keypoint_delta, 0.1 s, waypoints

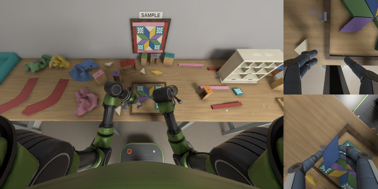R 187 651 341, 17 97 16, -69 23 -68, 37, tips 0 -28 145, 12 26 146, -12 27 146. L -66 675 294, 2 100 1, 100 -2 -7, 68, tips 0 43 145, 12 -42 147, -12 -41 146. Base. Head 0 60. Camera 747, 0 87 50, 100 0 0

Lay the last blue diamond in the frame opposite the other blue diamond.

R500500501490504489510497509t500510498i500491498m500493499 L500500501504501499495500500t500500500i500499500m500501500 B500551500 E501500
